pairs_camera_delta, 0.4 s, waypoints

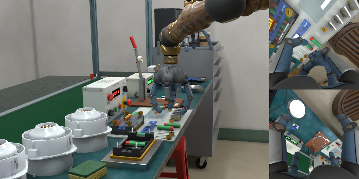R 299 -227 1977, 3 98 18, -32 18 -93, 195, tips 0 -110 179, 109 0 179, 0 109 179, -109 0 179. L 142 78 1435, 2 98 18, 33 -18 93, 0, tips 0 -15 157, 44 0 179, 0 25 112, -44 0 179. Base. Camera 426, -3 -98 -18

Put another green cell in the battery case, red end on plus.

R: position x=+0 y=+0 z=+0 rotation rx=-0.1 ry=+0.0 rz=+0.0 thumb thumb_x=+0 thumb_y=+0 thumb_z=+0 middle middle_x=+0 middle_y=+0 middle_z=+0 | L: position x=+4 y=+25 z=+12 rotation rx=+0.3 ry=+0.0 rz=+0.0 thumb thumb_x=+0 thumb_y=-1 thumb_z=+0 index index_x=+0 index_y=+0 index_z=+0 middle middle_x=+0 middle_y=+1 middle_z=+2 ring ring_x=+0 ring_y=+0 ring_z=+0 | base forward=+0 left=+0 turn_left=+0.0
